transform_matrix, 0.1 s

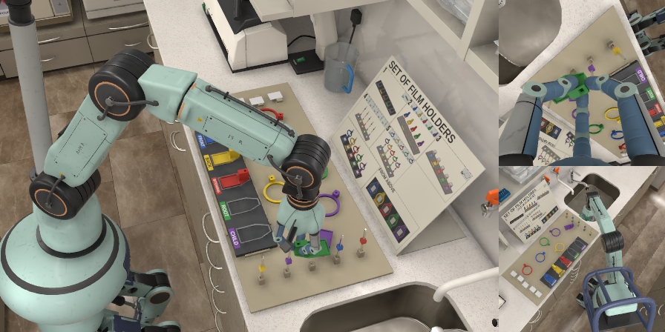R 414 -301 165, 0 0 -100, -37 93 0, 12, tips 0 -15 146, 12 7 146, -12 7 146. Base. Camera 145 -868 1086, 19 65 -74, 96 -29 -1
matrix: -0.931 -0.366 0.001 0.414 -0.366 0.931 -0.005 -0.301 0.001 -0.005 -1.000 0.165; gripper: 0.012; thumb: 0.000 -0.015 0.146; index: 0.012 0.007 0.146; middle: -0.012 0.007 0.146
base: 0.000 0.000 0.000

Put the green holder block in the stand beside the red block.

matrix: -0.997 -0.078 -0.012 0.425 -0.078 0.997 0.000 -0.276 0.012 0.001 -1.000 0.176; gripper: 0.000; thumb: 0.000 -0.004 0.141; index: 0.000 0.001 0.139; middle: -0.001 -0.001 0.139
